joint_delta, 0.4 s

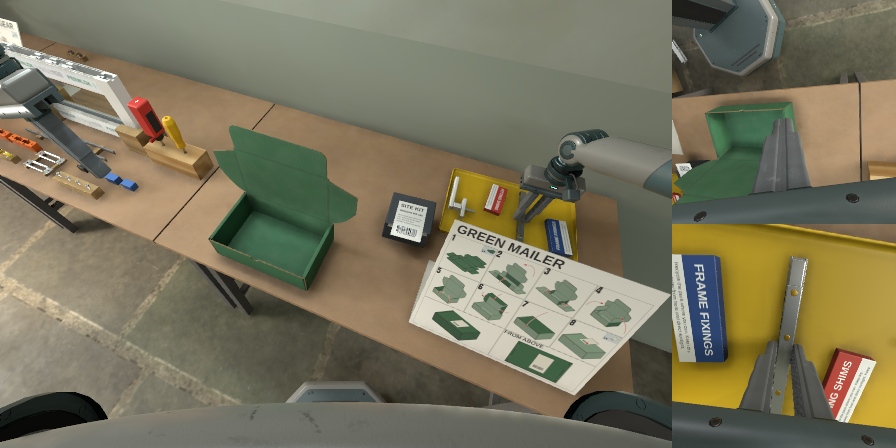R joints 68 54 -96 64 88 -63 33, 634 -535 19, 0 0 -100, 37 93 0, 17. L joints 80 71 -70 103 107 -98 11, 511 420 338, -12 -28 -95, 38 87 -31, 0. Torso joints 806. Base. Head 0 56. Camera 127 0 739, 56 0 -83, 0 -100 0

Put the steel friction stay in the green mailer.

R548533502559495452504483 L500501500501500500500500 B500500500 E500500
